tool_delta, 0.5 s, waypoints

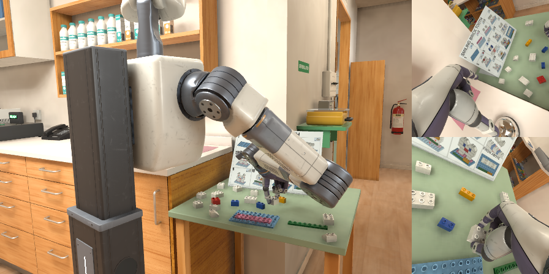R 241 393 1100, 0 100 0, 80 0 60, 13, tips 14 27 124, 16 66 125, 6 44 71, -10 40 63, -21 39 57. L -123 66 1337, 0 100 0, -92 0 -39, 72, tips 15 12 123, 15 -105 124, 7 -44 74, -10 -40 66, -21 -39 60. Base. Camera 447, 0 14 99, 100 3 0

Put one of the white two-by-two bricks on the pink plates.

R464402505500500448487t506542480i507459477m500500494r500500495l500500496 L501500499500500500499t500500500i500500500m500500500r500500500l500500500 B500500500
